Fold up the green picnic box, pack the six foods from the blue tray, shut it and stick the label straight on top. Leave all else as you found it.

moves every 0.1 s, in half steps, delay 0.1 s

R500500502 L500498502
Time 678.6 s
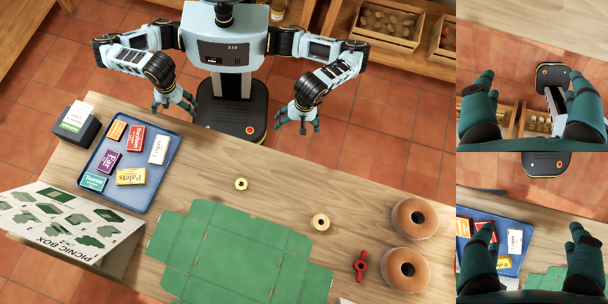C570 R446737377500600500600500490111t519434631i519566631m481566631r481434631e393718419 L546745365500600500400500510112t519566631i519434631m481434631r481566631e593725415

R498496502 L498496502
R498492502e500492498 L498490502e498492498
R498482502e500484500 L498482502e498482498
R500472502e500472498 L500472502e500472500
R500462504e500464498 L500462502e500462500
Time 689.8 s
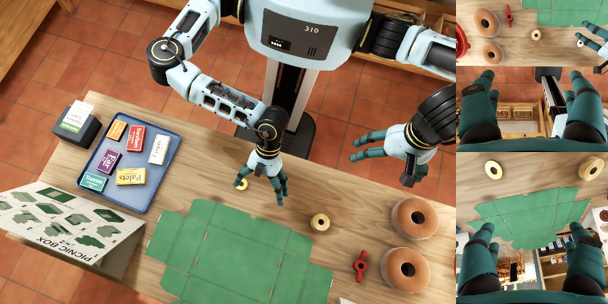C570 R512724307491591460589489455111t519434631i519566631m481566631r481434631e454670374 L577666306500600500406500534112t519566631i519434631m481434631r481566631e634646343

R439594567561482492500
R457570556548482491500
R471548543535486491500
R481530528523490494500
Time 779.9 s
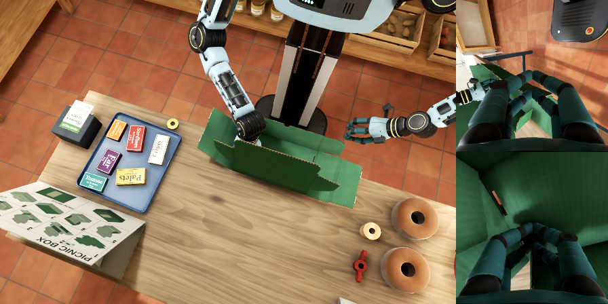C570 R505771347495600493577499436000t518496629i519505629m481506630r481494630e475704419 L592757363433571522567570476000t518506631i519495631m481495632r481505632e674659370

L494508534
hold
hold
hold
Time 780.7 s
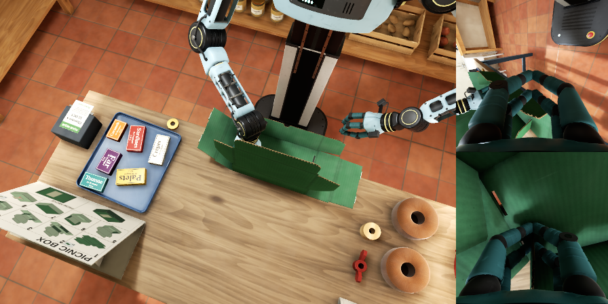C570 R505771347495600493577499436000t518496629i519505629m481506630r481494630e475704419 L591763367433571523566571475000t518506631i519495631m481495632r481505632e673662369

L479522431
L475496422
L463478418
L452474422
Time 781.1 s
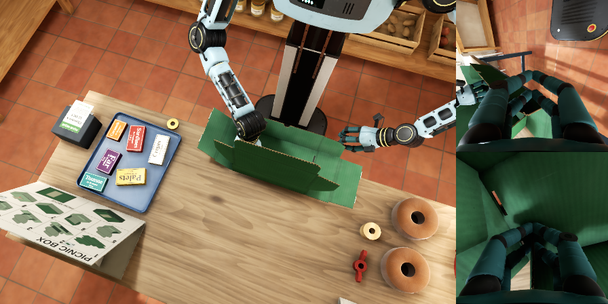C570 R505771347495600493577499436000t518496629i519505629m481506630r481494630e475704419 L588766356433571523566571475000t518506631i519495631m481495632r481505632e669668365

L434476437498500494500
L420482453496500491500
L408490466493500481500e441502439
L403498474489500472500
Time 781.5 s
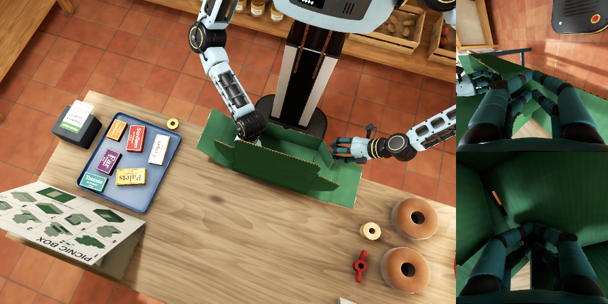C570 R505771347495600493577500436000t518496629i519505629m481506630r481494630e475704419 L578762346435573523568568474000t518506631i519495631m481495632r481506632e664670359

L403506474486500463500
L405512480484500457500
L408516500483498455500
L418518526482498458500
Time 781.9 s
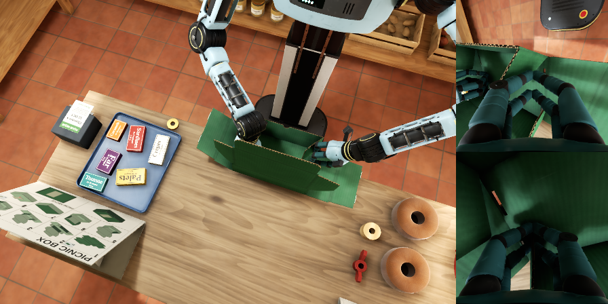C570 R505771347495600493577500436000t518496629i519505629m481506630r481494630e475704419 L562764342452586518580551470000t518507631i519496631m481495632r481506632e649669346

L440520546485496465500
L462518548488498474500
L491506521496498491500
L509494484503500507500
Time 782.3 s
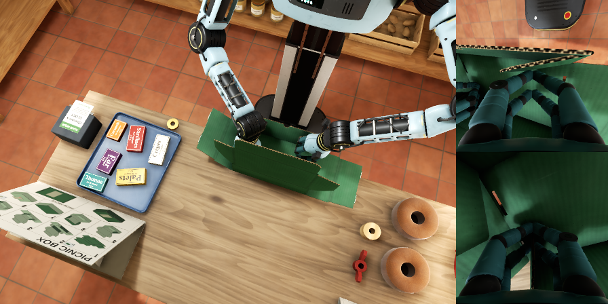C570 R505771347495600493577499436000t518496629i519505629m481506630r481494630e475704419 L553767348469594510589533467000t518506631i519496631m481495632r481506632e634671340

L530484459508500521500
L545482453510500528500
L560478467512500532500
L571476484513500534500
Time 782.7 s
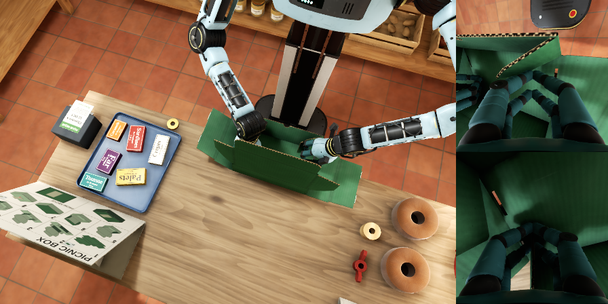C570 R505771347495600493577499436000t518496629i519505629m481506630r481494630e475704419 L558765343459590514584544469000t518506631i519496631m481495632r481506632e639669341

L577466501509500531500
L571456508
L549438499496500489500
L522426483486500458500
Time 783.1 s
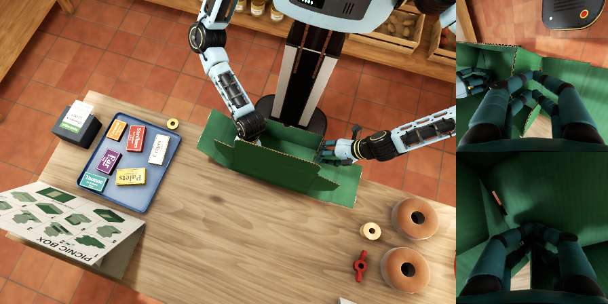C570 R505771347495600493577500436000t518496629i519505629m481506630r481494630e475704419 L571759342446582518577557471000t518506631i519496631m481495632r481506632e655666349

L490424467478500436500e454444451
L469432458473498427500e415454432
L459442458473498429500e385462426
L458452462474498435500
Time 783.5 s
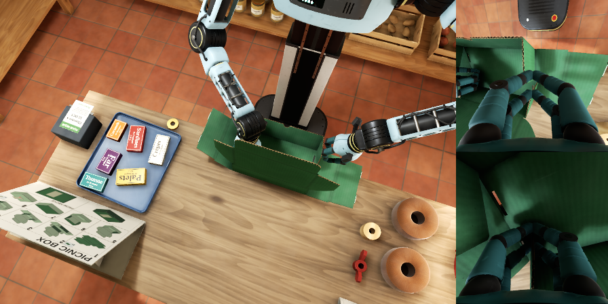C570 R505771347495600493577499436000t518496629i519505629m481506630r481494630e475704419 L571747338475597509590526466000t518506631i519496631m481495632r481506632e652658345

L469466475481498456500
L482480487488498474500
L492492496
hold
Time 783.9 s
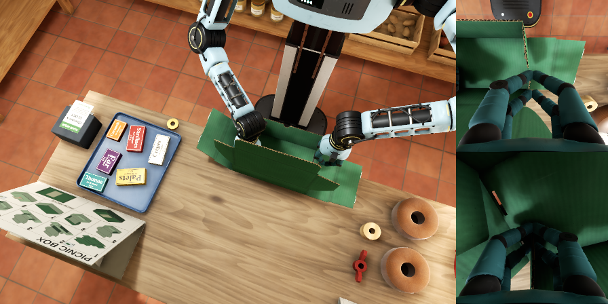C570 R505771347495600494577499436000t518496629i519505629m481506630r481494630e475704419 L567742334499600499594500466000t518506631i519496631m481495632r481506632e636654336

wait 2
Lt500493496i500512493m500513493r500487493
Lt500503499i500500497m500501497r500499497
Lt500514500i500485499m500486499r500514499
Lt500517501i500480501m500482500r500518500
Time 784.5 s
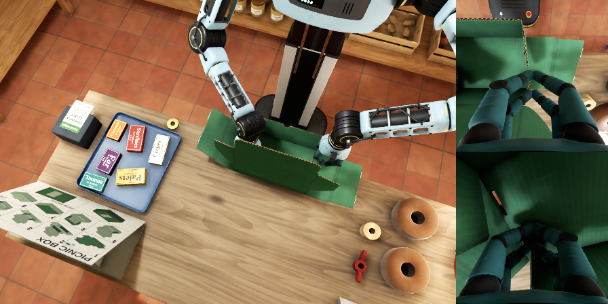C570 R505771347495600494577499436000t518496629i519505629m481506630r481494630e475704419 L567742334500600499594499466000t518507630i519495631m481494631r481506631e635654336

Li500483501
Lm500490500
Li500496500
Lm500498500
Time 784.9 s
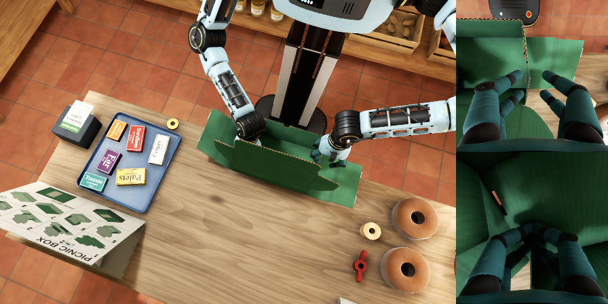C570 R505771347495600494577499436000t518496629i519505629m481506630r481494630e475704419 L567742334500600499594500466030t518524631i519477631m481478631r481522631e635654336

L496512500
L492534496
L490556495
L487572494
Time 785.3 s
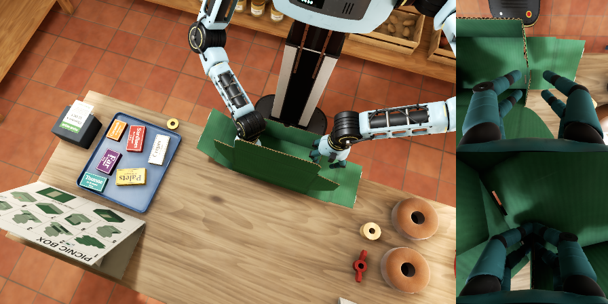C570 R505771347495600494577499436000t518496629i519505629m481506630r481494630e475704419 L566744333500600499594499466032t518524631i519476631m481476631r481524631e634655336

L486576497
L488576496
L490568497
L495562498
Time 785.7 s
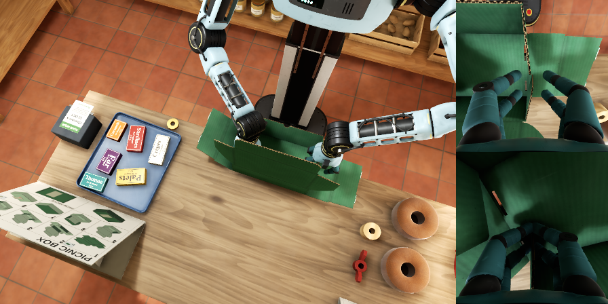C570 R505771347495600494577499436000t518496629i519505629m481506630r481494630e475704419 L565756332501600499594499466032t518524631i519476631m481475631r481524631e629662336

L498546501
L498526501
hold
hold
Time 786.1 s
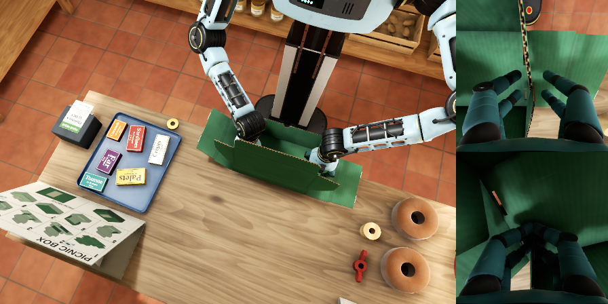C570 R505771347495600494577499436000t518496629i519505629m481506630r481494630e475704419 L564764332500600499594499466032t518524631i519476631m481475631r481524631e627666337

hold
L494500502t500494500i500505500m500505500r500494500
L491500504
L487500505t500494500i500505500m500505500r500494500
L485500506t500494500i500505500m500505500r500494500
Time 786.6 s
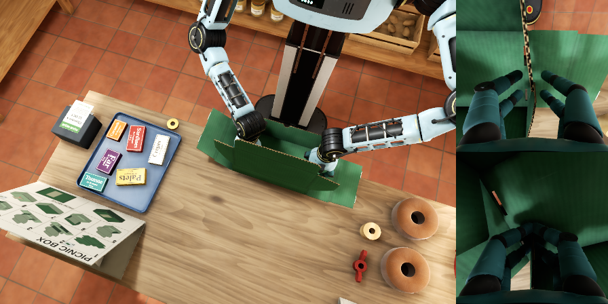C570 R505771347495600494577499436000t518496629i519505629m481506630r481494630e475704419 L564765332500600499594499466025t518520631i519479631m481479631r481520631e626667337

Lt500494500i500505500m500505500r500494500e490496497
Lt500494500i500505500m500505500r500494500
Lt500494500i500505500m500505500r500494500
Lt500494500i500505500m500505500r500494500
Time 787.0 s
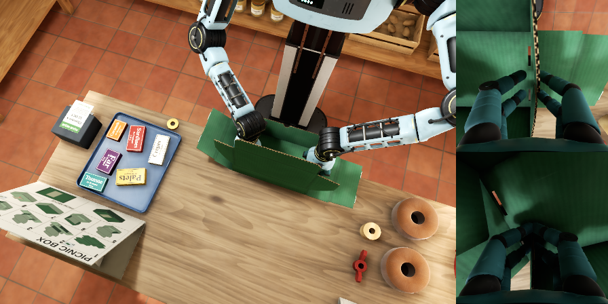C570 R505771347495600494577499436000t518496629i519505629m481506630r481494630e475704419 L562765333500600499594500466013t518513631i519484631m481484631r481514632e625666336

Lt500494500i500505500m500505500r500494500
Lt500494500i500505500m500505500r500494500
Li500505500m500505500r500495500
Lt500499499i500501500m500505500r500496499
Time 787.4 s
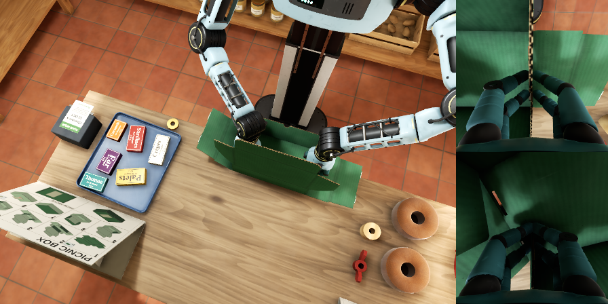C570 R505771347495600494577499436000t518496629i519505629m481506630r481494630e475704419 L562765333500600499594500466001t518507632i519489631m481489631r481508632e624666336

Lt500495498i500506498m500505498r500493497
Lt500489495i500515493m500513493r500485492
L494502500t500484492i500522488m500520488r500478487
L486504503t500485491i500524486m500522487r500477486
L481506505i500523487m500521488
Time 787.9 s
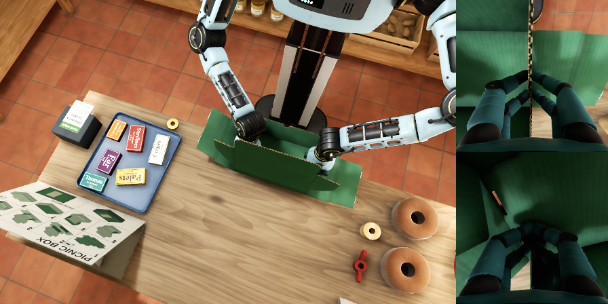C570 R505771347495600494577499436000t518496629i519505629m481506630r481494630e475704419 L562765333500600499594500466000t518504631i519491631m481492631r481506631e624666336

L477506507t500486492r500478487
Rt500522486 L479510506
L480512503
L483518500
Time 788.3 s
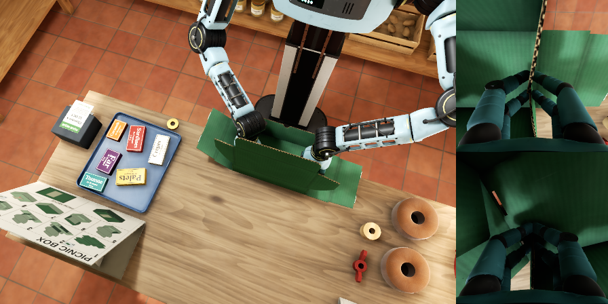C570 R505771347496600494577499436000t518496629i519505629m481506630r481494630e475704419 L559765334500600498594499466000t518504631i519491631m481492630r481505631e622667336

L486522497502500499500
L489528493506500498500
L490534491513500495500
L492538490517500494500
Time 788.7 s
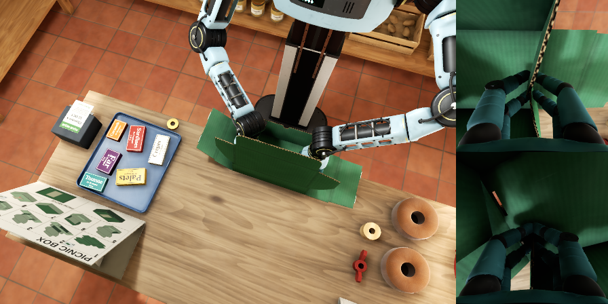C570 R505771347496600494577499436000t518497629i519506629m481506630r481493630e475704418 L558767334500600498594499466000t518504631i519491631m481494629r481507631e620669336

L494538489519500495500
L493534492518500496500
hold
L494522496
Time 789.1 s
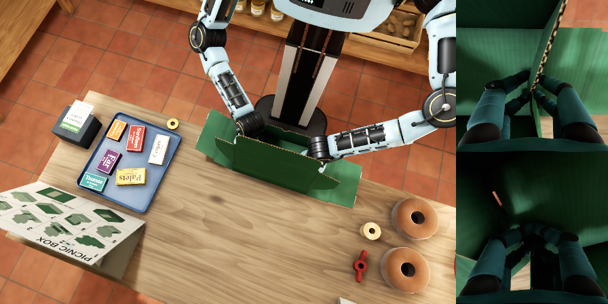C570 R505771347496600494577499436000t518497629i519506629m481506630r481493630e475704419 L557770333503600507594499466000t518504631i519491631m481495628r481508631e617671337

hold
hold
hold
R496504495500500500500
hold
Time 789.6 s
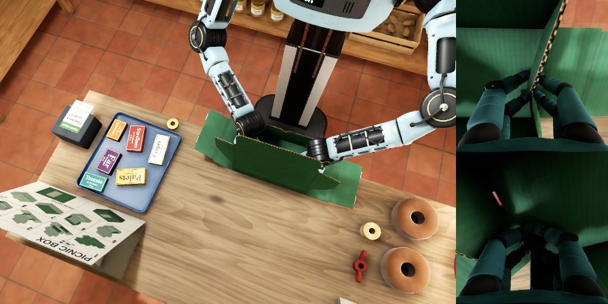C570 R505771347496600494577499436000t518497629i519506629m481506630r481493630e475704418 L557770333504600509594499466000t518504631i519491631m481495628r481508631e616672337

hold
hold
R497502497500500500500
hold
hold
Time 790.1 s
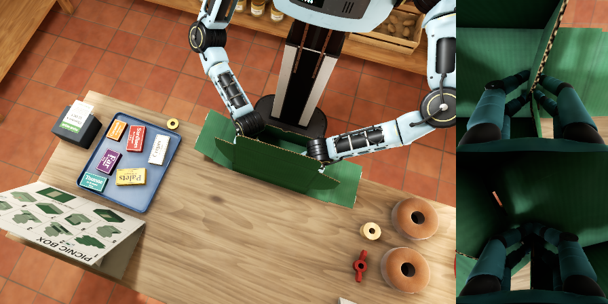C570 R505771347497600494577499436000t518497629i519506629m481506630r481493630e475704418 L557770333504600509594499466000t518504631i519491631m481495628r481508631e616672337

hold
R499502496500500500500t500521487i500467476m500466474r500533475
Rt500514492i500476485m500475483r500525484
Rt500500499i500494497m500494496r500507496
Rt500491502i500506502m500506501r500495501
Rt500490502i500507502m500507501r500493501
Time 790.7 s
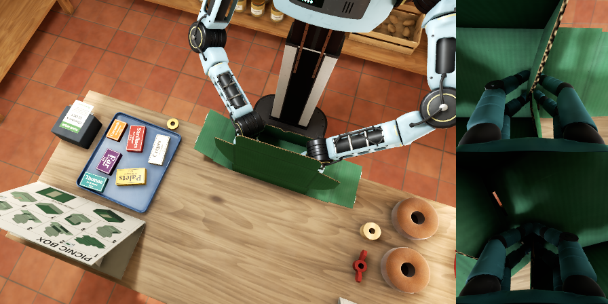C570 R505771347497600495577499436000t518496629i519506629m481507630r481493630e475704418 L557770333504600509594499466000t518504631i519491631m481495628r481508631e616672337

Rt500490503m500507501r500493501
Rt500492502i500505501m500504500
Rt500493502i500504501r500498500
Rt500493502r500501500
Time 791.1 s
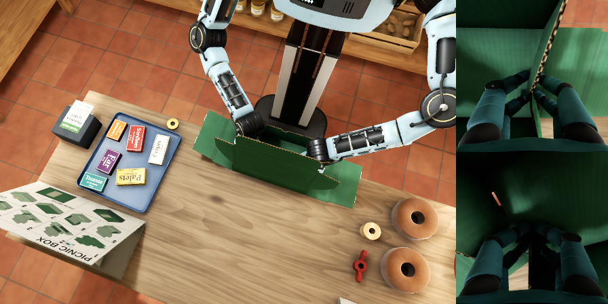C570 R505771347497600495577499436007t518489630i519512631m481514631r481486631e475704418 L557770333504600509594499466000t518504631i519491631m481495628r481508631e616672337

R495506498500498504500e517514511
R495506498498498505500m500499500e536524521
Re551532528
R496504501e546526526
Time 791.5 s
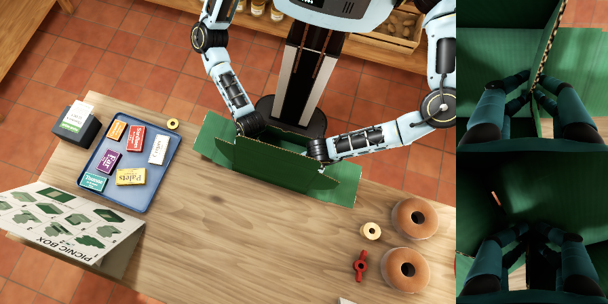C570 R505770347496600494577500436011t518486631i519514631m481514631r481486631e478705419 L557770333504600509594499466000t518504631i519491631m481495628r481508631e616672337

R498496505500500500500t500495501e529518521
R500482506502500499500i500499500e505506513
R501466504t501498501e491498504
R498446501501500497500e482494498
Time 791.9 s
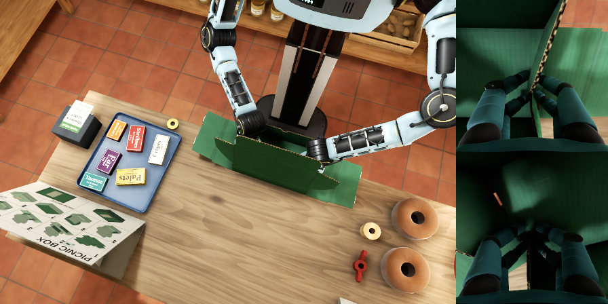C570 R506769348495600494577500436015t518483632i519514631m481513631r481486631e483709423 L557770333504600509594499466000t518504631i519491631m481495628r481508631e616672337

R496428500t500501500
R488414509500490494500t500502499
R479406525498474490500t500504499
R467406544496458482500 L497520499498500501500
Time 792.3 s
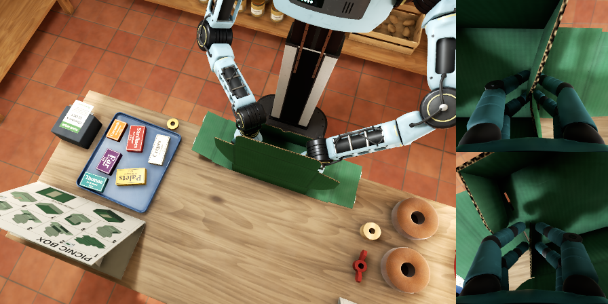C570 R505758349497600493578498437013t519483632i519513631m481513631r481487631e480708423 L557770333504600509594499466000t518504631i519491631m481495628r481508631e616672337

R457410563492446473500 L497520499491500504500
R451422585488450462500 L498520501481500507500
R447438603486464450500 L498520501478500508500
R447454620483482438500e441446678 L501518502474500510500
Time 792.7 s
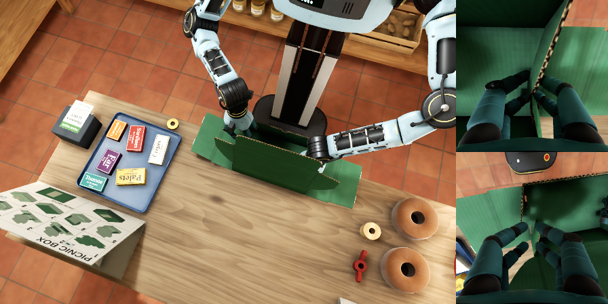C570 R500743358512599490590485459010t519486631i519513631m481513631r481487631e468704434 L557771333503600503594499466000t518504631i519491631m481495628r481508631e617671337

R450470628479498431500e473436702 L501516502474502510500
R458486627473514429500e520436708 L501514502474502512500
R468506619470528432500e577452695 L503514501473502512500
R476528607469542439500e629474667 L503514501471500513500
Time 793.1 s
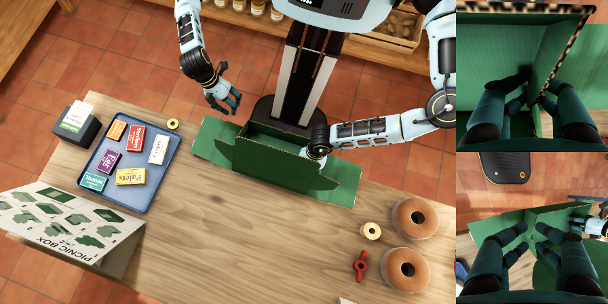C570 R493737379548585480579448468010t519486631i519513631m481513631r481487631e462695465 L557770333497599489594499466000t518505630i519492630m481494629r481508632e620671337

R477550594468554448500e658486631 L503514501468500512500
R477568575468564459500 L502516499474500510500
R476580556467572470500 L499516498481500507500
R479590542469576475500 L499518498
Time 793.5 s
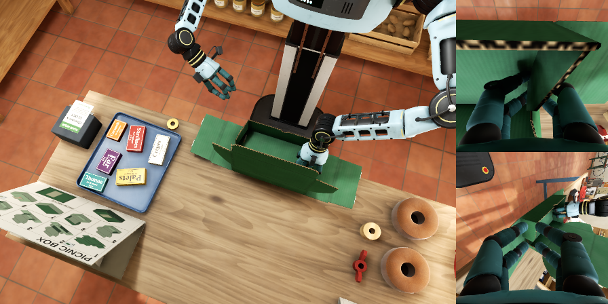C570 R489742394563560450548420464010t519486631i519513631m481513631r481487631e484692489 L557770334491596475594499466000t518504630i519491630m481495629r481508632e622671338

R480594533471578479500
R483590528473572480500
R486580525477564483500
R491560516482548487500
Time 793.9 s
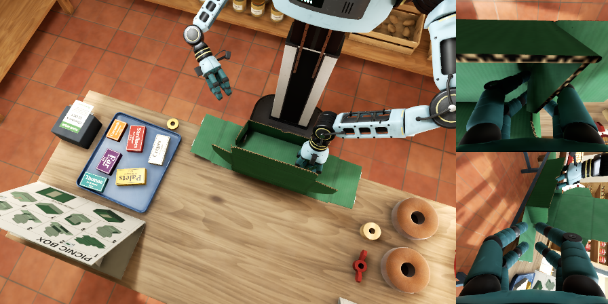C570 R486756400542540418520408465010t519486631i519513631m481513631r481487631e508694491 L557770334490596472594500466000t518504630i519491630m481495629r481509632e622672338

R495534508491530493500
hold
hold
hold
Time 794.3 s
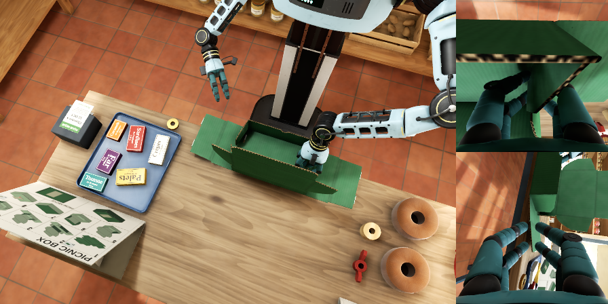C570 R484763402525531408508405470010t519486631i519513631m481513631r481487631e518697486 L557770334490596472594500466000t518504630i519491630m481495629r481509632e622672338

hold
hold
hold
R497502497
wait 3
Rt499495500i500506500m500506500r500495500 L497512499500500500500
